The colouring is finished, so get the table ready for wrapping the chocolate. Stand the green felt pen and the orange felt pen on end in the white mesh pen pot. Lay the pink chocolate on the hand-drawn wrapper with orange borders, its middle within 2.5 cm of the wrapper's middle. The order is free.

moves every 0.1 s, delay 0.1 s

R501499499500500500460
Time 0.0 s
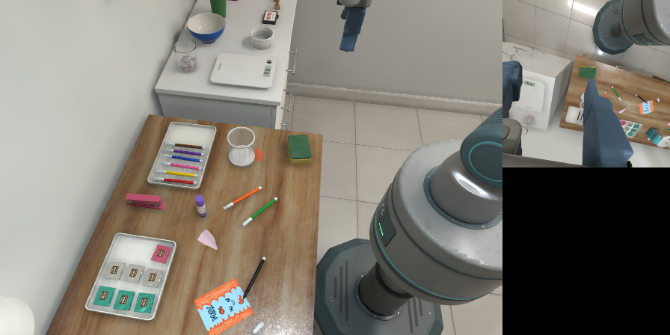C553 R557626430500600499484499401090e612524364

R498503496498501500460
R493509492495502501460
R484520486489506501500
R476530479483512502460
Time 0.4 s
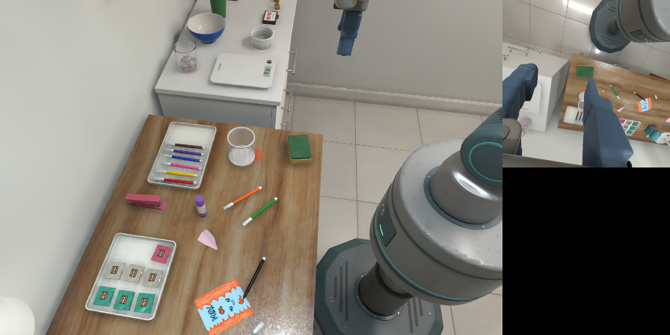C553 R555629428500600494481494402061e611525365

R471536475478518503481
R471536474475522504500
R472534475473525504500
R473531476473527503500
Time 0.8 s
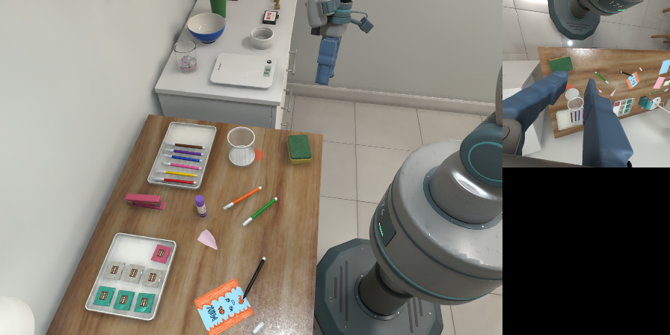C553 R542645418491592463457463418032e599529380

R474529478474527502500
R476527479474527501500
R476526480474527500500
R476525481474527499500
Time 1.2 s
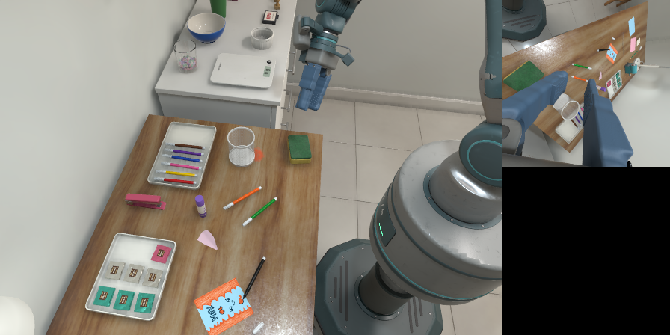C553 R531657409470572438432438461032e588538397

R476525482474526497500
R476525482474526496500
R475527482474526495500
R474529481474526494500
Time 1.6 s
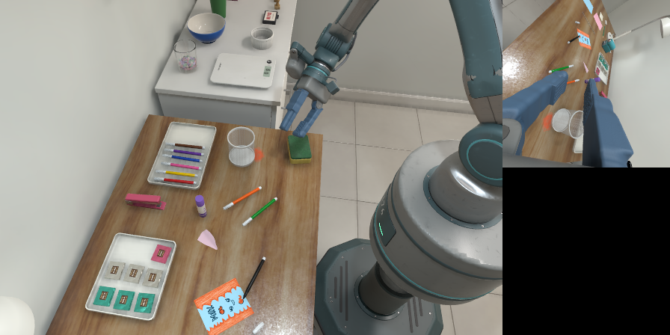C553 R520669401448548430424437514032e580551411

R473533480475526492500
R471536480476526490500
R470541479478524490500
R471546480481521490500
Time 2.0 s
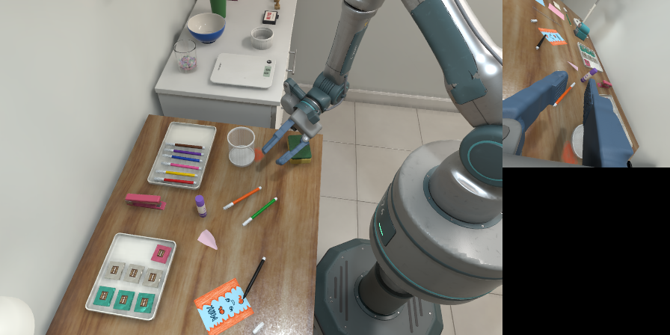C553 R507684393428532438431461561032e567568420

R477545483485517491500
R484540488490513492500
R491532493494508495500
R496523496
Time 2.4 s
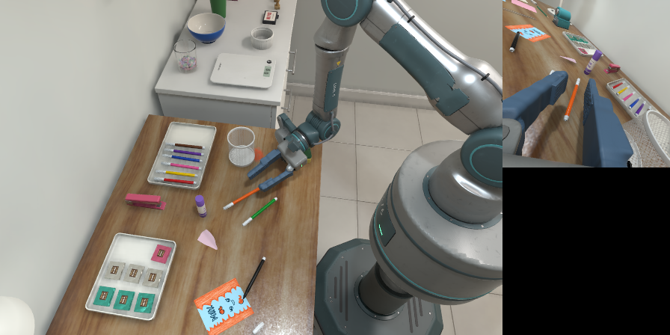C553 R498702387419530449443483580032e552587420

R499513498500501499500
hold
R501499499500500499500
hold
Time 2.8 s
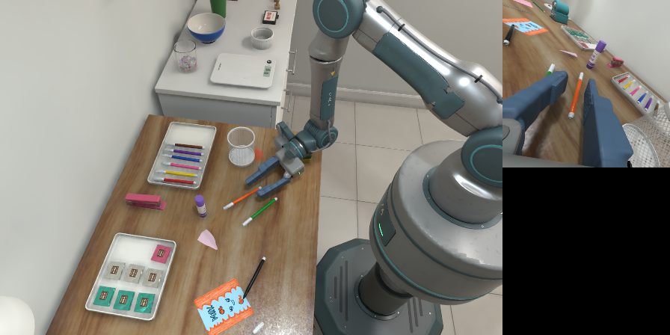C553 R497707387419530450444485581032e549594421

R501499499500500500486
R501501499
R501505499
R501509499
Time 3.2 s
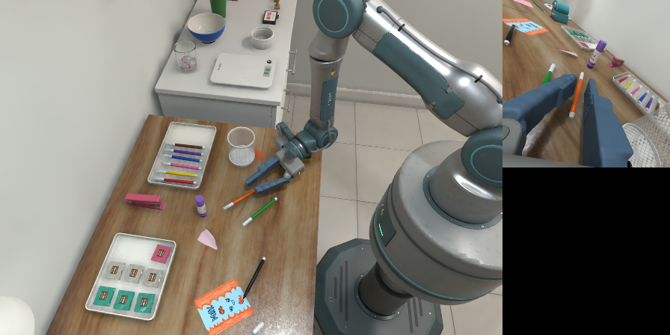C553 R497708387419530450444486581018e549594421

R502513499
R502513499
R501510499
R501507498
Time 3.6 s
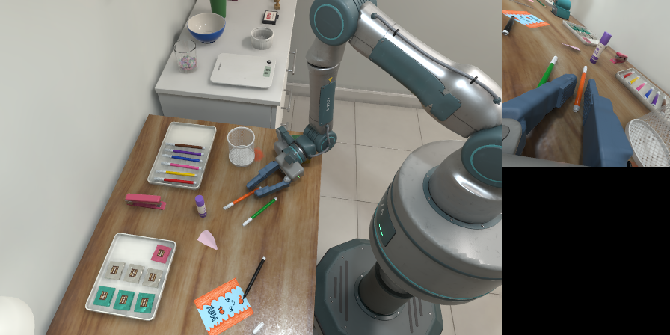C553 R498713387419531450444485581018e548599422

R501505499
R501504499499500501490
hold
hold
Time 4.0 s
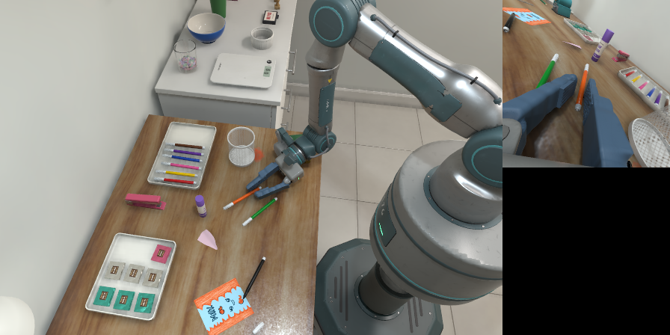C553 R498714387420532449443486581016e548600422

hold
hold
hold
R500493502
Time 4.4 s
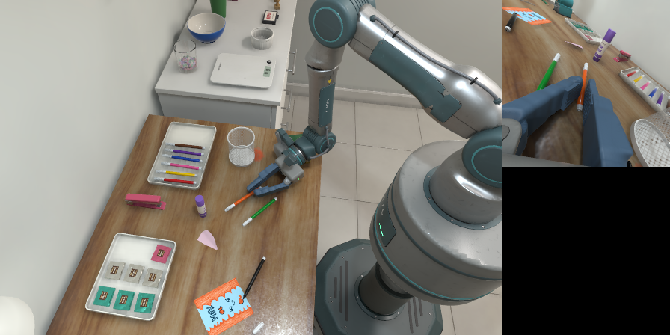C553 R498715386420532449443485581008e548600422

R500482502500501503500
R501465503503500505500
R501453506506497507500
R499453512514490511500
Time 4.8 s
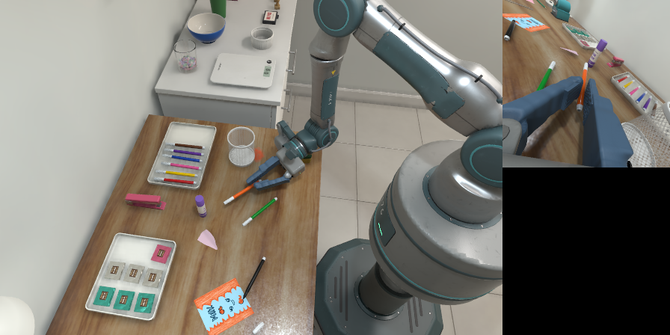C553 R498705388419531450443480580008e550593421

R496460518522483515500
R494467521526479516500
R494470520528478515500
R495472518528479514500
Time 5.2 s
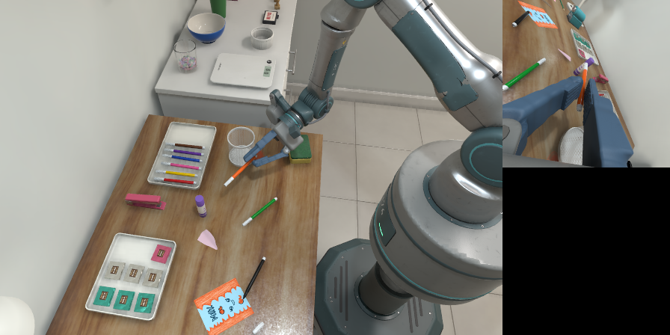C553 R496689396426533441434446552008e558577419

R495473517528479514500
R494475516527478513500
R494476514527478512500
R495477512527478512500
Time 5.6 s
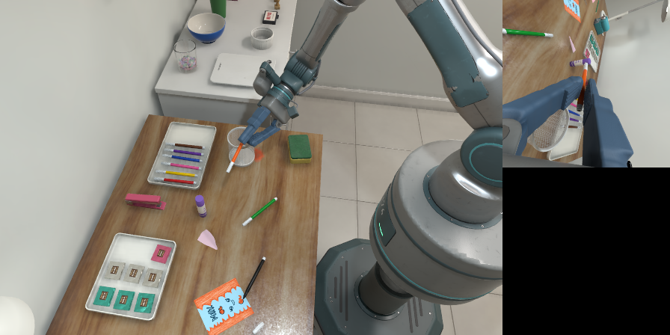C553 R493678403439545435439421502008e563566415

R495478511527477511500
R495479509527477510500
R496480508527476510500
R497481507526475509500
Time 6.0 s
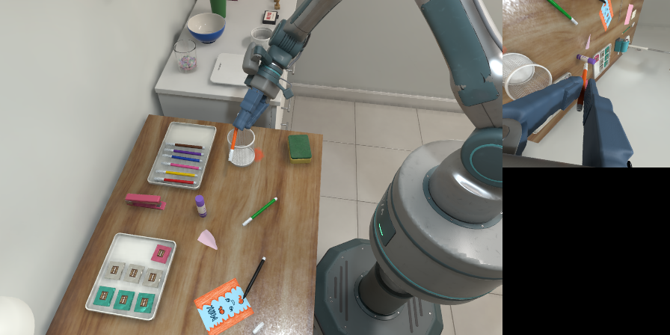C553 R491670408452562438461422451008e566557408

R497483505526474508500
R497485504525474508500
R499486503524473507500
R500488504524472505500
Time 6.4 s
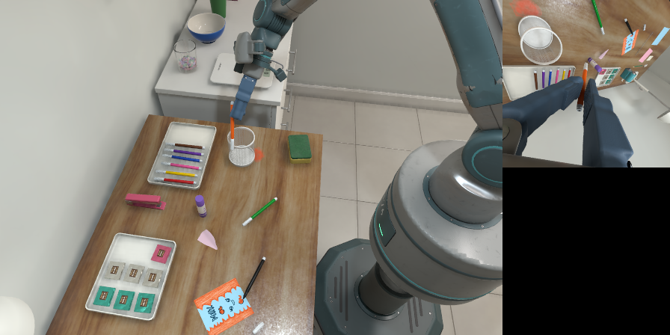C553 R490663411465579449496445417008e567550399

R501489504524471505500
R502491504523471504500
R503493505522471503500
R504497508522470501500
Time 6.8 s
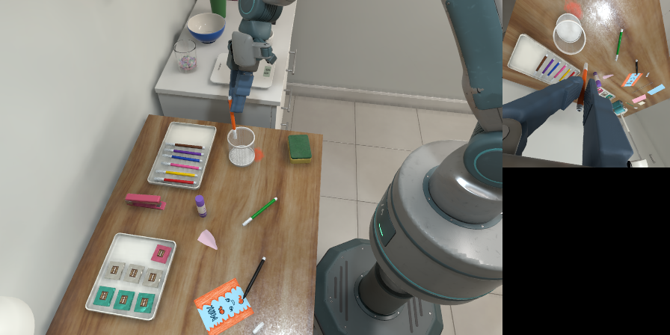C553 R490660413478592467538477410008e568546391

R505501509521470500500
R506507510517473498500
R505512510513478497500
R503514507507487497500
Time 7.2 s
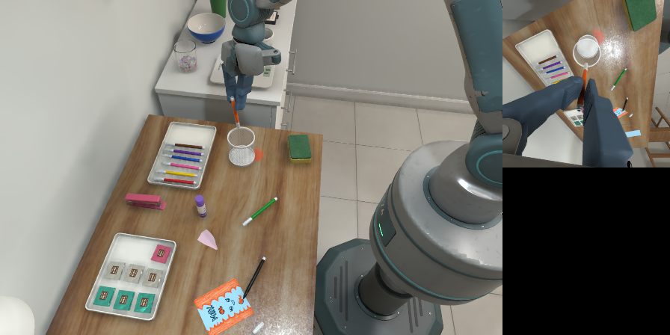C553 R492662417488598486572499431008e567544386

R501513504
R501508501501500499500
hold
R501498498500500500500
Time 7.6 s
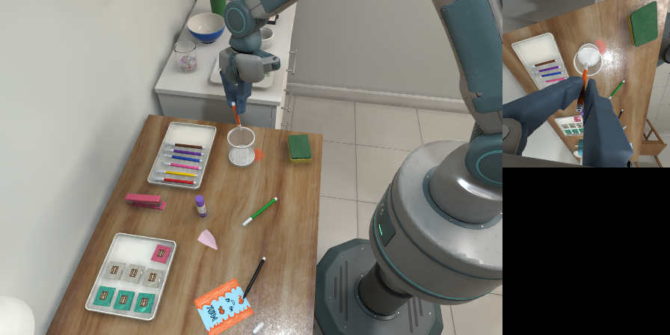C553 R492667419491599490577500436008e564547387

hold
hold
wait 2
R501498498
hold
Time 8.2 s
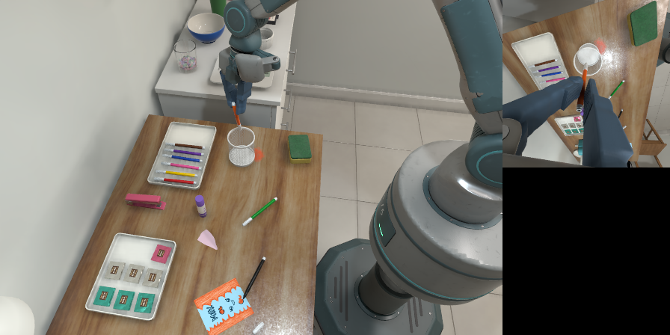C553 R492666419491599489577500437008e564547387

R502498498
hold
R501498499
hold
R501504499
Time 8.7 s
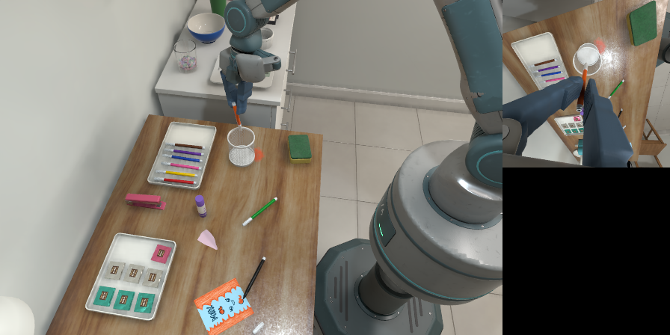C553 R493666419491599489577500436008e564546387

R502513498
R503524497
R502534497
R502539498
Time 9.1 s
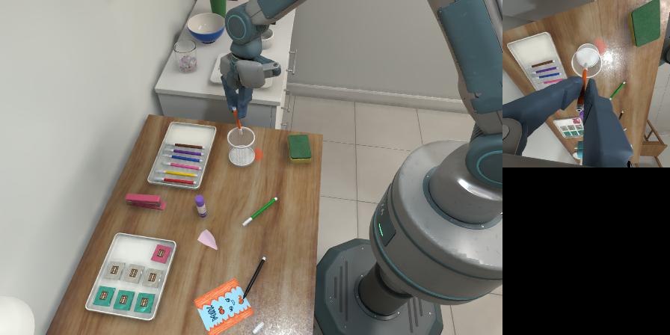C553 R493672419491599489577500436008e562548388

R501539499
R501533499
R501525499
R501517499
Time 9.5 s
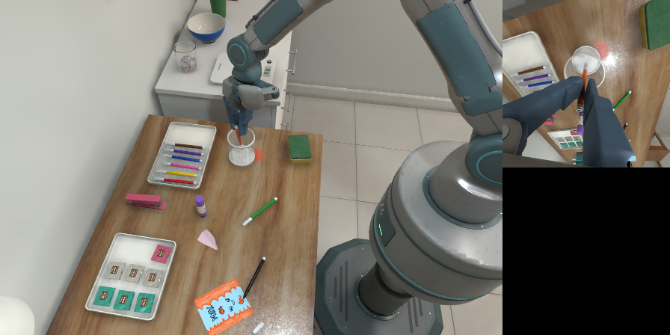C553 R493689418492599489577500436008e555556393

R502511499
R501505499
R501501499
R501500499500500500510
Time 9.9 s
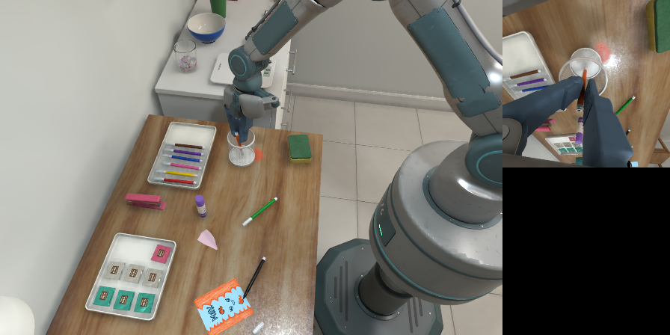C553 R493695418491599489577500436008e553559394

R501499499
hold
hold
hold
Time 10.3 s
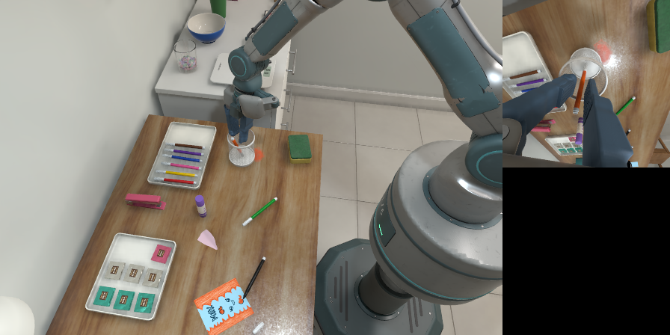C553 R493695418491599489577500436018e553560394

hold
hold
R501490498501500501500
R501480495
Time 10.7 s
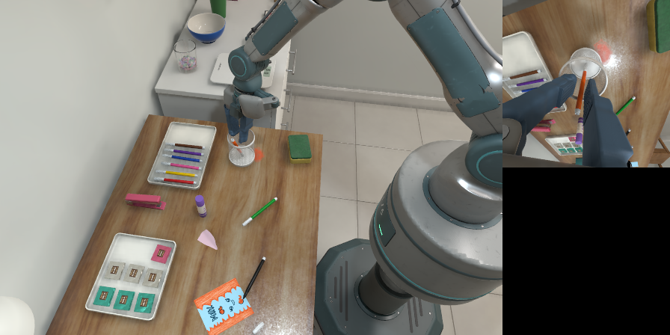C553 R493695418491599489577500436018e553560394

R502470482500498498500
R504467467499497493514
R507477452500496483500
R510491443501496474500
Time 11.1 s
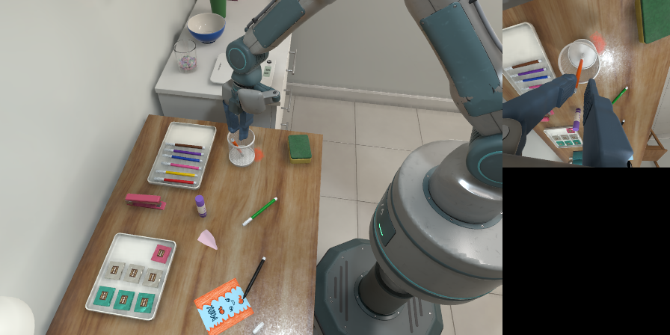C553 R494684411495599489579497438018e556553388

R511503443506496468500
R511507448512496466500
R511509454518496467500
R510511459523496470500
